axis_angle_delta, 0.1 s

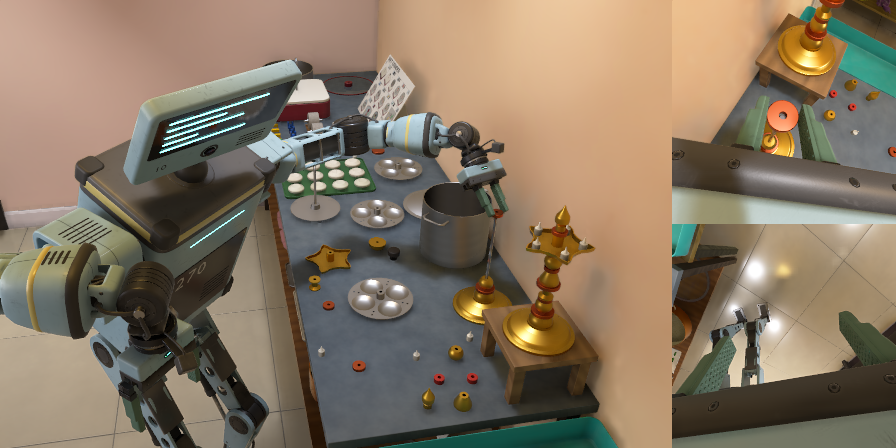R 373 -374 383, 0 0 -100, 0 -100 0, 110. L 568 563 313, 66 -37 -65, -50 -87 -1, 32. Base. Camera 988 -841 1169, -45 71 -54, 84 54 0

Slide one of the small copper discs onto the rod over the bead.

right position: 0.0 0.0 0.0
left position: -0.1 0.0 -0.6; rotation: 0.41 -0.86 -0.31 0.1; gripper: 0.0
base: 0.0 0.0 0.0
